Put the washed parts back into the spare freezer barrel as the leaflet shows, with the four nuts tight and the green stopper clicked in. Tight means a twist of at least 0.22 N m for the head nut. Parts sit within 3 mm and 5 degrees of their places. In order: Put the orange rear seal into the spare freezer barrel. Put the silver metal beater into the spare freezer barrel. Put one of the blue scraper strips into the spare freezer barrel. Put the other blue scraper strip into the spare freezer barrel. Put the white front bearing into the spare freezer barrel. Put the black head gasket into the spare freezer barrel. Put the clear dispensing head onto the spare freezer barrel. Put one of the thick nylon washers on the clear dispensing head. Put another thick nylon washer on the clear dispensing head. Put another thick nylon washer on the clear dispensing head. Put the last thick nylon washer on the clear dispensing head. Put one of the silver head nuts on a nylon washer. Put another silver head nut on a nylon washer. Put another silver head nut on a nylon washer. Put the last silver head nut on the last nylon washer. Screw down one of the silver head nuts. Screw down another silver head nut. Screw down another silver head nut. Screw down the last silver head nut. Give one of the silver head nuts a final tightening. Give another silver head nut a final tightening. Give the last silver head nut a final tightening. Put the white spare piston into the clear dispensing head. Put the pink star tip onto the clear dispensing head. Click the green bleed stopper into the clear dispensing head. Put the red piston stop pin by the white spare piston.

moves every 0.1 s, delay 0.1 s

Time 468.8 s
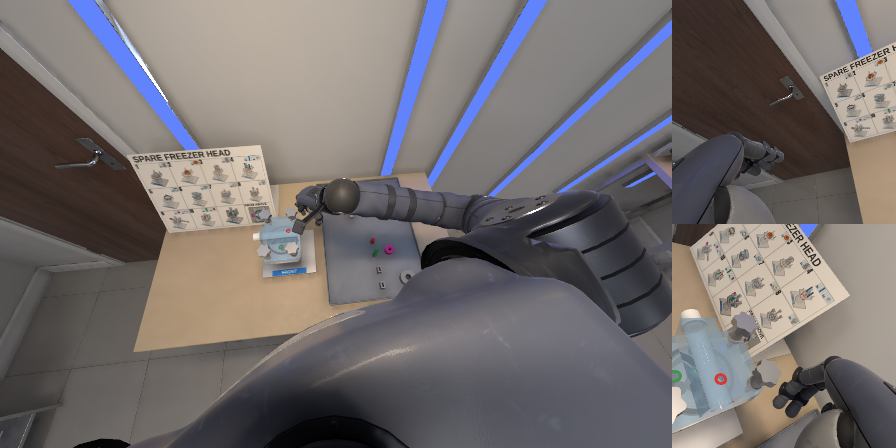C562 R485640337499600500443500582039t515519625i524574625m506574625r490540566l478539559e580606313 L359561261500600500549500413096t515512623i521394624m504394625r487393622l472396602e376569185 E471562

R515510523500525499500e494507494
R514511523500525500500e493507495
R514511523500526500500e491509494
R515512522500526499500
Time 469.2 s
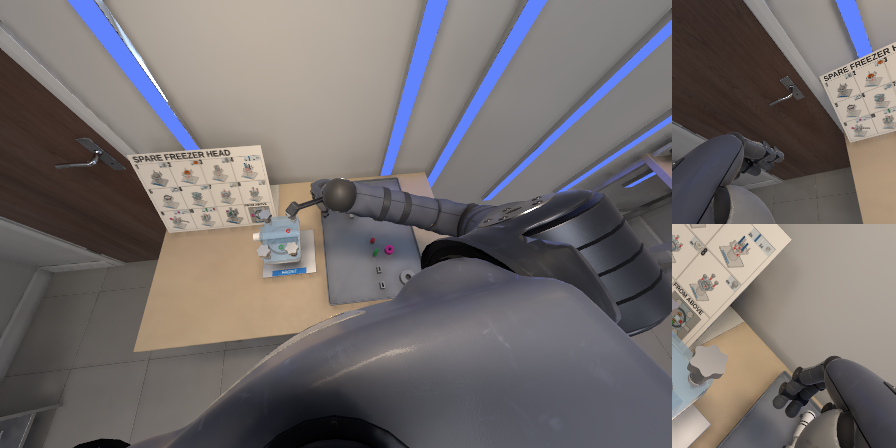C562 R492645347499600500479500598039t515519625i524574625m506574625r490540566l478539559e577609310 L359561261500600500549500413096t515512623i521394624m504394625r487393622l472396602e376569185 E471562

R515512522500526499500
R514513522501526500500
R514513522501526500500
R514513522500526499500
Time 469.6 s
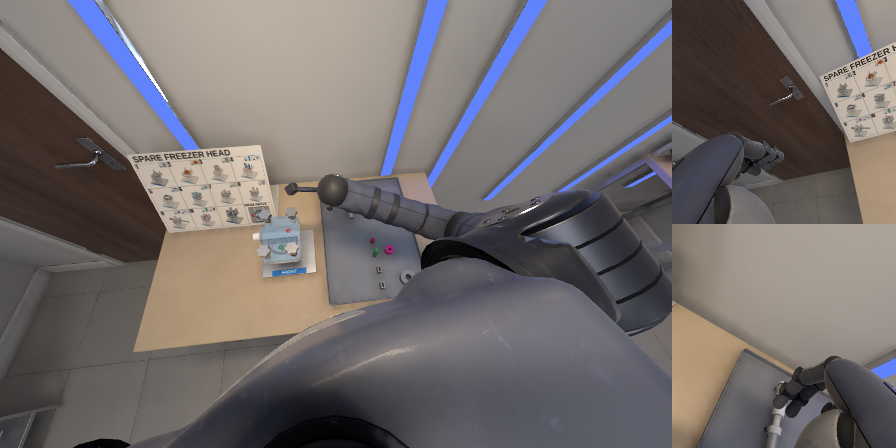C562 R497650356499600500514500599039t515519625i524574625m506574625r490540566l478539559e570614307 L359561261500600500549500413096t515512623i521394624m504394625r487393622l472396602e376569185 E471562

R514514522500526499500e482505501
R514515522500526500500
R513516521500526500500
R513517520501525500500
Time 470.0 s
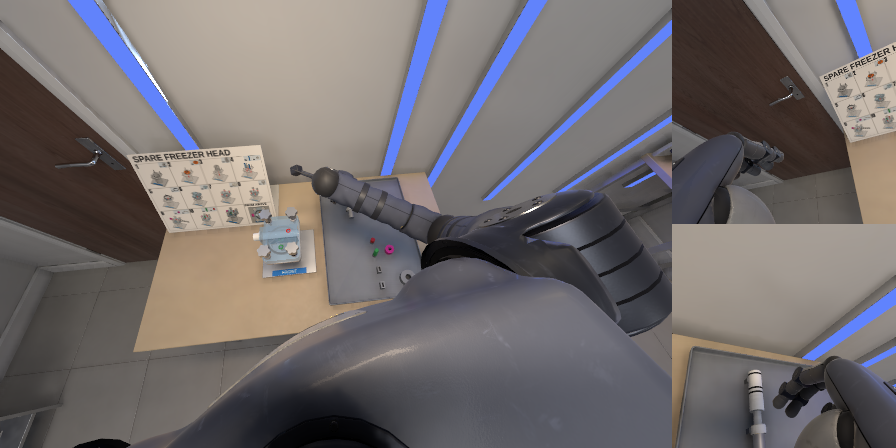C562 R504656365500600499551501586039t515519625i524574625m506574625r490540566l478539559e562616307 L359561261500600500549500413096t515512623i521394624m504394625r487393622l472396602e376569185 E471562

R513517520501525499500
R512518519500526499500
R511520518500526500500
R511522517500526500500
